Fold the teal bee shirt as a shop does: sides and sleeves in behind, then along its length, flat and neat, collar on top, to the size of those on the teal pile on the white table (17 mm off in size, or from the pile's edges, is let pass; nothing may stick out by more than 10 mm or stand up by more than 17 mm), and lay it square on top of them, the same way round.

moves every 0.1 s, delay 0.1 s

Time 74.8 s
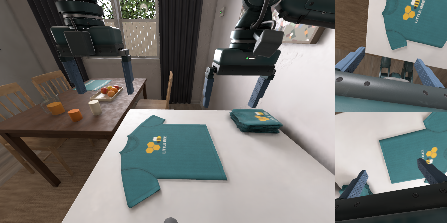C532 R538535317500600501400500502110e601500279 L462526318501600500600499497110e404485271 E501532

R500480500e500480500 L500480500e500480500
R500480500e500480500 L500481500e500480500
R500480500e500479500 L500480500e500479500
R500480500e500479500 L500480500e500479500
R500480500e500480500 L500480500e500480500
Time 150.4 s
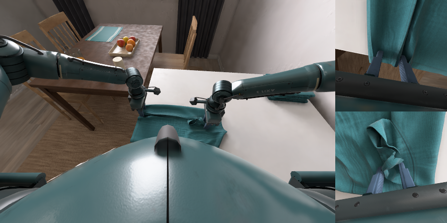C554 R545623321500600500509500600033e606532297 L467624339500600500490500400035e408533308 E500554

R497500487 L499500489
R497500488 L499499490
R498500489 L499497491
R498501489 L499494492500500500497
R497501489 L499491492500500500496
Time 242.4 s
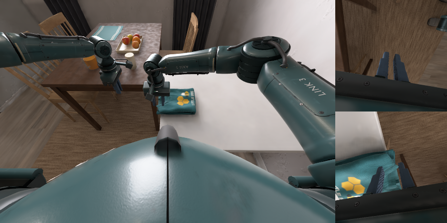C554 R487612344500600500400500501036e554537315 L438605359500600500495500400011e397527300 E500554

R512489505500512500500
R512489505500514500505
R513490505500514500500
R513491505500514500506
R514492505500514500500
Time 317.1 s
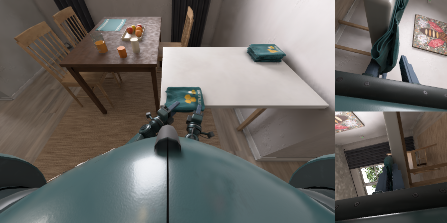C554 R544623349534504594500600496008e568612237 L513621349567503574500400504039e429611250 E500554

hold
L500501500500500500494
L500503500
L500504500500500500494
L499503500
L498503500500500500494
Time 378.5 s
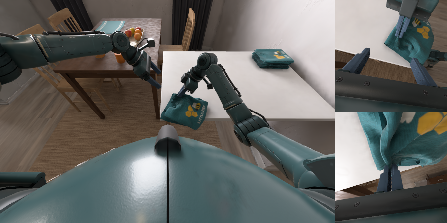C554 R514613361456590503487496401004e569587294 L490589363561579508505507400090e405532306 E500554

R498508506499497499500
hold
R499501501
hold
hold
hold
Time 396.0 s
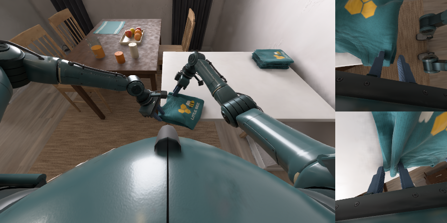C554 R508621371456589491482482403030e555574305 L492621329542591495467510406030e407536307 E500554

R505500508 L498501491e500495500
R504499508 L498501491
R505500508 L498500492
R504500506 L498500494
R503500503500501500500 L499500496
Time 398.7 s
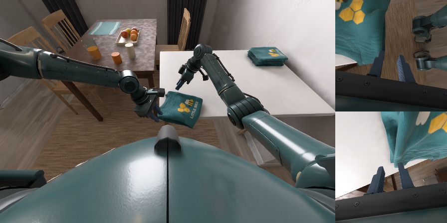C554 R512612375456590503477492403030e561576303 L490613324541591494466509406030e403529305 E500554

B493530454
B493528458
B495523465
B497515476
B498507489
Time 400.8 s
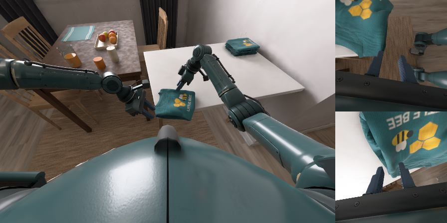C554 R513611372460592504479495402033e562578302 L482609328558581503500503400038e389533294 E500554

R501500496501499498505 L489496506496486492500e485502485
R500500496500499498500 L490497507496486492500
R500500496500499498506 L490497508496486492505
R500500496500499498500 L490498508496486492500
R501500496501499498500 L491498507496486492500
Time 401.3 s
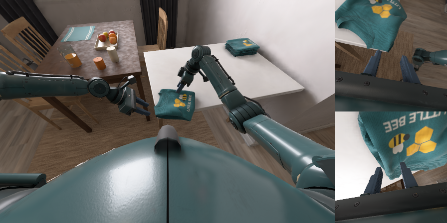C554 R513612370463593504480496402039e563579301 L476607332567573512524495403043e383536288 E500554

R500500496501499498500 L491498508496487492500
R500500496500499498503 L491498509496486492504
R500500496500499498500 L492498509496486492500
R501500496501499498500 L494498508496486492500
R501500496501499498500 L495499509496486492500
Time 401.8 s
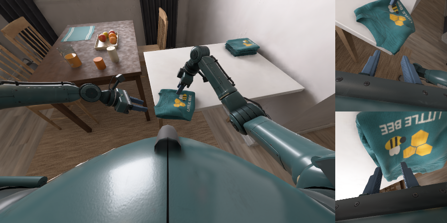C554 R514612368467594505482499402042e564580300 L471606337573563527549480415047e377539281 E500554

R500500497501499498503 L495500509496486492503e497500496
R500500497 L495500509495487491500e498504496
R501500496500500498500 L496499510495488490500e497510494
R500500496 L497501510494491489500e496522490
R500501496500500499500 L497502510493494488500
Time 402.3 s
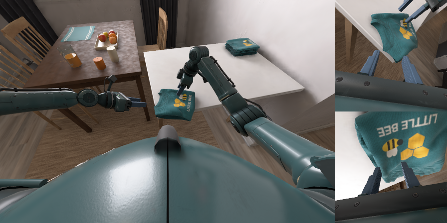C554 R514611366470595505483500401045e565581300 L469606342576553538561463430050e376544278 E500554

R500500496500500499500 L496502510492495487500
R500500495499500499503 L496502510492495486503
R500500496499500499500 L497502510492494486500
R499500496500500499500 L498503511492494487500
R499500496500500498500 L498504511492495487500e506527492
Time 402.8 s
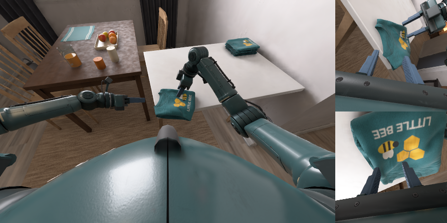C554 R514611364472596505483500402048e565582299 L468607347583540539556440443053e376557272 E500554

R499501496 L498504510492495486500e508529491
R499501495500499499500 L497505511492494486500e509527492
R500501495500499499503 L497505511492494486503e510526493
R499501496500500499500 L497506511492494487500e511526493
R499501496499500499500 L497506511492494487500e513525494
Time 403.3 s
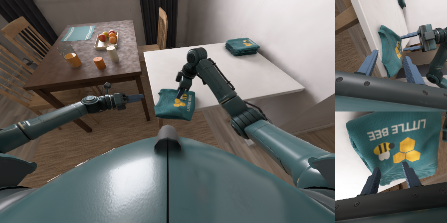C554 R513612361474597505483500401051e565583298 L466610354587522544541418461056e381574268 E500554

R499501495499500499500 L498506511492495486500e515525494
R499501496500500499500 L498506511492495486500e516524495
R499501497500500499500 L498507511493494487500e517522495
R499500497500500499500 L498507512492494487503e518522496
R499501497500500498503 L497507512492494487500e519521497
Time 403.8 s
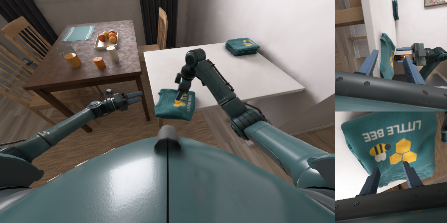C554 R513612359476597504483500401051e565584298 L464613360586507550521405477059e390586265 E500554

R500502497 L497507512492494487500e520520497
R499501498500500499500 L498507512492495486500e522519498
R500501498499500499500 L498507512492495486500e522517499
R500501499 L497507512492494487500e522516499
R500502500500500499500 L498507513493494487500e524515501
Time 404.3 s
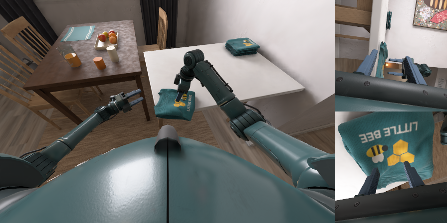C554 R513613358479598503483500401054e565584297 L462617366580493559496400494059e402596264 E500554

R500504500 L506507515497497487500e533515508
R500504500 L514507516501499487500e541513516
R500504500 L517506513502500489500e539509517
R500503500 L514504510501500493500e531504514
L507502505501500497500
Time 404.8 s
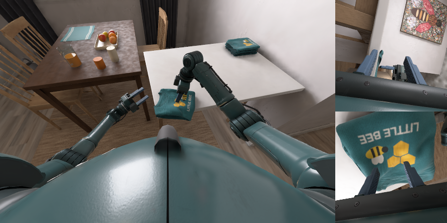C554 R512615358479598504483500401054e565584297 L468621373576478561476403495059e421602271 E500554

R500501500 L503500502
hold
hold
R500501500
R500503500
R500506500
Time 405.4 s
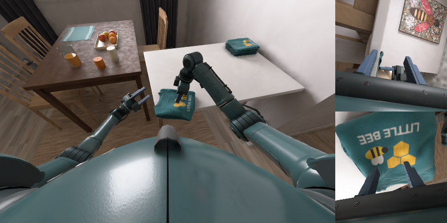C554 R512616358479598504483500401054e565585297 L469621374576477561475403494059e422602272 E500554

R500508500
R500509500
R500509499
R500509500
R500508500
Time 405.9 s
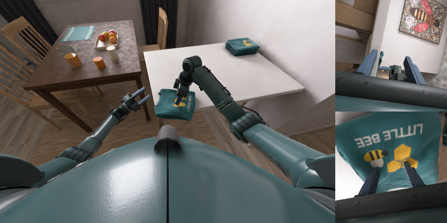C554 R512620358479598503483500401054e565586296 L469621374576477561475403494059e422602272 E500554

R500506500
R500505500
hold
hold
hold
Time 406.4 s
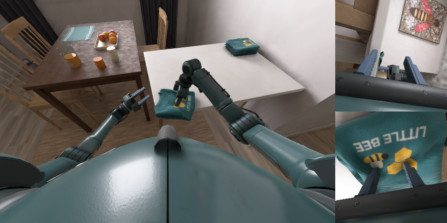C554 R512622358479598504483500401054e565586295 L469621374576477561475403494059e422602272 E500554

R499502501500499500500
R497502502500498500500
R495502503500496500500
R494502505500495500500
R493501506500494500500
R492502506500494500500
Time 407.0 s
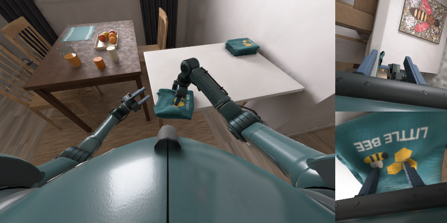C554 R510622360480598502491500400054e562584298 L469621374576477561475403494059e422602272 E500554

R491502506500494500500
R492501506500494500500
R492501506500494500500
R491502506500494500500
R491502506500494501500
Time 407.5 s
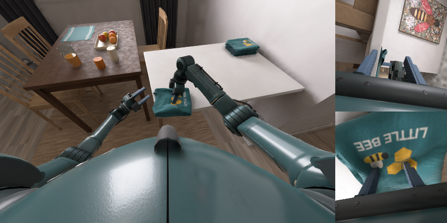C554 R506622363480598500502500400054e557580301 L469621374576477561475403494059e422602272 E500554

R492501506500494501500
R493502506500494500500
R493502506500495500500
R494501504500496500500
R495501503500497500500
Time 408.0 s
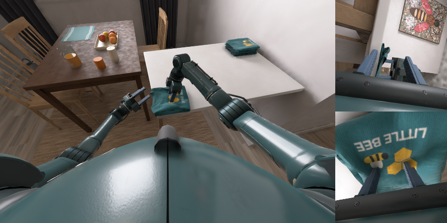C554 R503622366480598498511500401054e554577303 L469621374576477561475403494059e422602272 E500554

hold
hold
hold
R498502500
R496502500500499501500
R494501499
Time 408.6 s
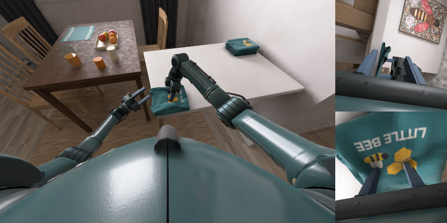C554 R501622367480598498513501401054e552576304 L469621374576477561475403494059e422602272 E500554

R492502499499498500500
R491502499
R490501499500498500500
R490502499500498500500
R490502499500498500500
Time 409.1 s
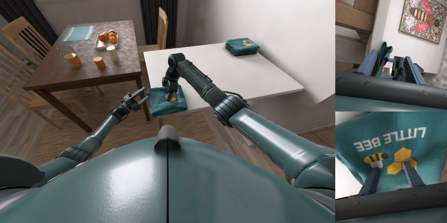C554 R497622366480598497516500401054e549574304 L469621374576477561475403494059e422602272 E500554

R490501499500497501500
R490501499
R491502499500498500500
R491502499500498500500
R493501499
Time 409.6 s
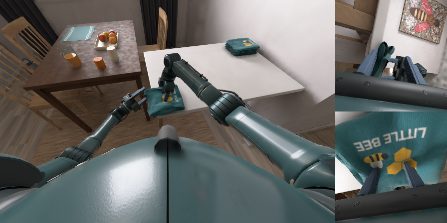C554 R492622366480598496520500402054e544572305 L469621374576477561475403494059e422602272 E500554

R495501500499499500500
R497502500
hold
hold
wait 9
L500499501499500501500
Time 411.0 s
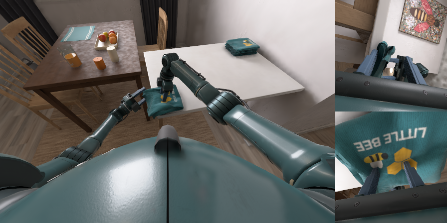C554 R491622366480598496521500402054e543571305 L469621374576477561475403494059e422602272 E500554

L500498501499500502497
L501498501499500504500e498502495
L502498502499499506500e498502495
L502498503499499506500
L501499502498500507494
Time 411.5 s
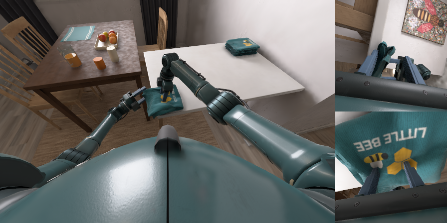C554 R491622366480598496521500402054e543571305 L470620375577483562482402495056e420602270 E500554

L501500502498500507500
L502500502498500507494
L503501502498500507500
L503502502499500507494
L502504502499500506500
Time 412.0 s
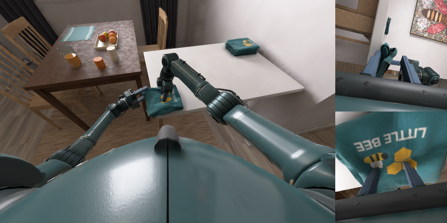C554 R491622366480598496521500402054e543571305 L471620375578494562494400499044e416601270 E500554

L501505501499500504494
L500506500
L500506500500500500494
L500505501
L500504501500500500494
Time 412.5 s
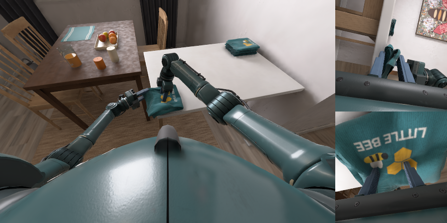C554 R491622366480598496521500402054e543571305 L471622376578500562500400500026e415600271 E500554

L500503500
L500503500500500500494
hold
L500501500500500500495
hold
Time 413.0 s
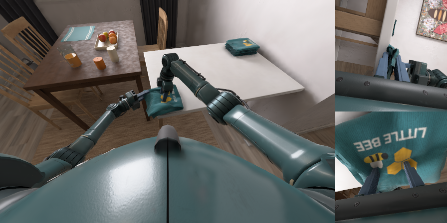C554 R491622366480598496521500402054e543571305 L471624376578500562500400500014e417601271 E500554

L500500500500500500497
hold
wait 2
L500501500500500500497
L500501500500500500504
hold
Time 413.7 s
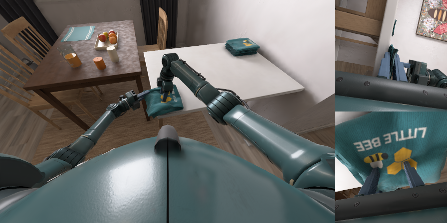C554 R491622366480598496521500402054e543571305 L471624376578500562500400500007e417601271 E500554

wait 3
R499501498 L500500499
R499501496 L501500497
R500502493 L502500494
R502502491 L502500492
R503502490 L502500491
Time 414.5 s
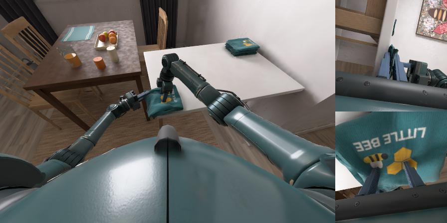C554 R491622365480598496521500402054e544573304 L472624374578500562500400500008e416601269 E500554

R502502489 L502500491
R502502489 L503500490
R503502489 L503500490
R502502489 L502500491
R502502490 L501501492
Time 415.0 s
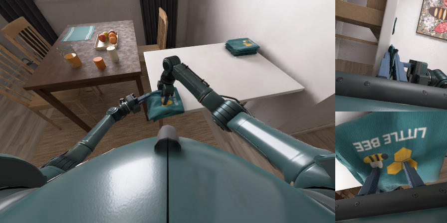C554 R493622359480598496521500402054e549579301 L473624369578500562500400500008e414603263 E500554

R502502493 L501500494
R501502495 L501500496
L501500498
hold
hold
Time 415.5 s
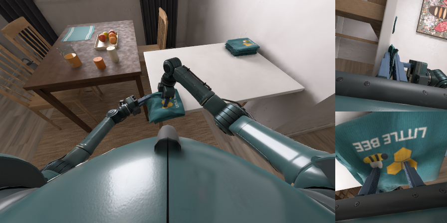C554 R493622356480598496521500402054e551581300 L474624366578500562500400500008e413603261 E500554

hold
R501495499
R501488498
R500480498
R500475498501500501503
R500479496505501501500
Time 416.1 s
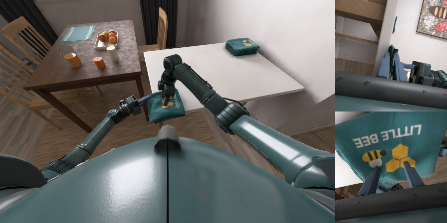C554 R493616356480598496521500402054e552579301 L474624366578500562500400500008e414603261 E500554

R501486494510501500500
R501490490513502500500
R501491487514503500500
R501492483514502500500
R501492481514502501503
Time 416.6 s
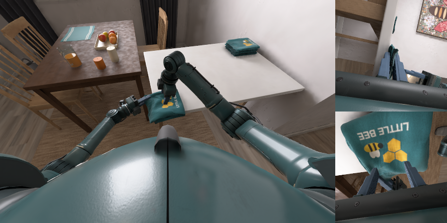C554 R494609351480597515517518403057e558585298 L474624366578500562500400500008e413603262 E500554

R501493480514502501500
R501494479514503500500
R501495477514503500500
R501496477515502500500
R501496479514502501500
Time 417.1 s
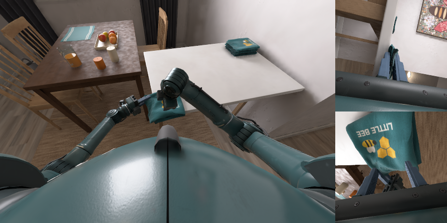C554 R495605340480589542513544411060e566592289 L474624366578500562500400500008e414603261 E500554

R500497480514502501504
R500498482514503500500
R499498484514503500503
R499499487514503500500
R498500490514503500500
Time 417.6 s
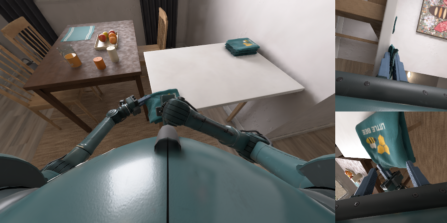C554 R495603330482574565508567426066e571597282 L474624366578500562500400500008e414603261 E500554

R498502493514504500500
R498504493514505499503
R498506494514505499500
R497508494514505499500
R497511494514505499500
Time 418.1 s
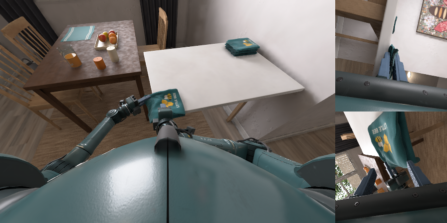C554 R494605325489554584504584446069e571600277 L474624366578500562500400500008e414603261 E500554

R497512495514505499503
R497514495514505499500
R496515495514505499500
R496517496514505499500
R496519496513505499503
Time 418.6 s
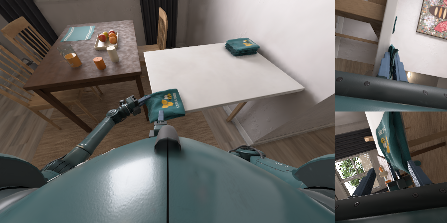C554 R492613322500527596501596473072e566605271 L474624366578500562500400500008e413603261 E500554

R497518497512505499500
R497517497512504499500
R497514499510503500500
R498510499506502500500
hold
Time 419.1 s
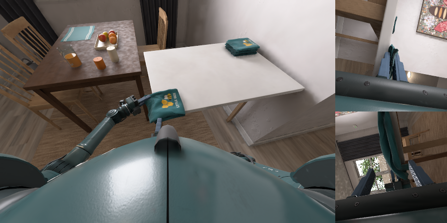C554 R490622321508506599501600494075e560607268 L474624366578500562500400500008e413603261 E500554

hold
R500500501500500500500
hold
hold
R500500503
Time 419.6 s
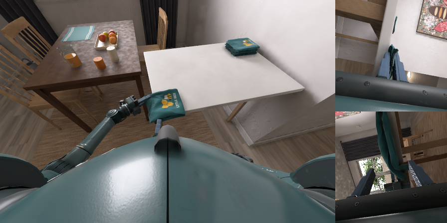C554 R490623321508505600501600495075e560607267 L474624366578500562500400500008e414603261 E500554

R500500506
R500500510501501500500e498497507
R500500513
R500500514501501500500
R500500513502501500497
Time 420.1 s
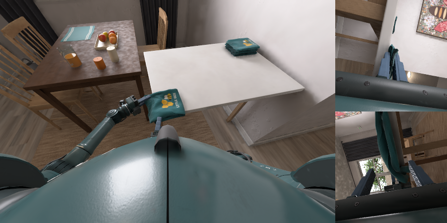C554 R490623325509504599501600496075e559606270 L474624366578500562500400500008e414603261 E500554

R499499512
R498499511501501501500
R499499508501501501500
R499500506501501500497
R499499504501501500500
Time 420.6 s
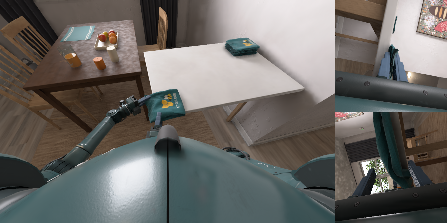C554 R489622331511502599500600498072e557605272 L474624366578500562500400500008e414603261 E500554

R498498502501501500494
R494497501501500500500
R490497499501500500495
R489497498500500500500
R490497498500500500495
